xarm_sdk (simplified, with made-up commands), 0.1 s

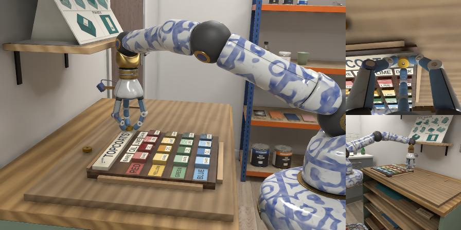R 612 -231 66, -1 1 -100, -57 -82 0, 27, tips 0 -21 146, 19 10 146, -18 11 147. Base. Camera 339 812 418, 12 -95 -28, -99 -14 3
arm.set_servo_cartesian([612.3, -230.9, 66.3, -179.7, 0.8, -34.7])
arm.set_gripper_position(159)
arm.move_thumb(0.0, -21.3, 145.8)
arm.move_index(18.5, 10.4, 146.3)
arm.move_middle(-18.2, 11.1, 146.6)
base.move(0.0, 0.0, 0.0)

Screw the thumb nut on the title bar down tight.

arm.set_servo_cartesian([612.7, -231.0, 65.8, -179.3, 0.3, -5.7])
arm.set_gripper_position(177)
arm.move_thumb(0.0, -23.1, 145.8)
arm.move_index(19.9, 11.1, 146.3)
arm.move_middle(-19.8, 12.4, 146.7)
base.move(-0.1, 0.1, 0.0)
